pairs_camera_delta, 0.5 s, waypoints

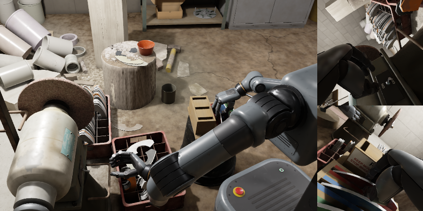R 281 39 1405, -24 77 58, -96 -11 -25, 6, tips 15 30 121, 24 53 125, 6 52 124, -14 43 56. L -172 247 1176, -98 18 1, 11 65 -75, 26, tips 17 -26 123, 25 -69 125, 6 -68 125, -14 -68 121. Base. Camera 1302, 2 -76 -65

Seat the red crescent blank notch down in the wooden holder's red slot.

R: position x=+0 y=+1 z=+1 rotation rx=-0.3 ry=+0.3 rz=-0.3 grip=-6 thumb thumb_x=+0 thumb_y=+6 thumb_z=+3 index index_x=+0 index_y=-1 index_z=+0 middle middle_x=+0 middle_y=+0 middle_z=+0 ring ring_x=+0 ring_y=+0 ring_z=+0 | L: position x=+0 y=+0 z=+0 grip=-1 thumb thumb_x=+0 thumb_y=+0 thumb_z=+0 index index_x=+0 index_y=+0 index_z=+0 middle middle_x=+0 middle_y=+0 middle_z=+0 ring ring_x=+0 ring_y=+0 ring_z=+0 | base forward=+0 left=+0 turn_left=+0.0
